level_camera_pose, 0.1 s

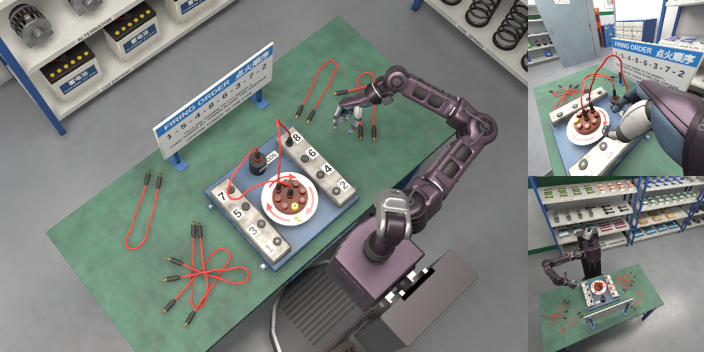R 243 1449 736, -23 72 -66, -95 0 32, 15, tips 13 20 105, 13 58 106, 6 37 62, -9 34 55, -18 33 50. Base. Camera 1744, 1 93 38, 100 -1 0
R561862434477572434405500532015t500500500i500500500m500500500r500500500l500500500 B500500500

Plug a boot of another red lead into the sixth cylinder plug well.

R561862434477572434405500532014m500500499 B508451500
